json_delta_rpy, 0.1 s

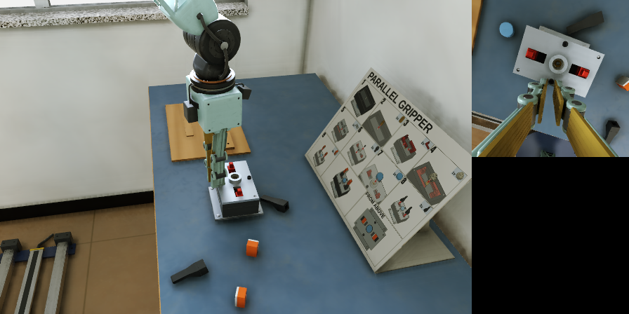R 734 221 95, 1 1 -100, 20 -98 0, 13. Camera 628 -513 710, 16 78 -60, 98 -20 1

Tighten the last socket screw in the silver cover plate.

{"arm": {"position": {"x": 0.2, "y": -1.6, "z": 0.0}, "rotation": {"roll": 0.0, "pitch": 0.0, "yaw": 8.7}}}
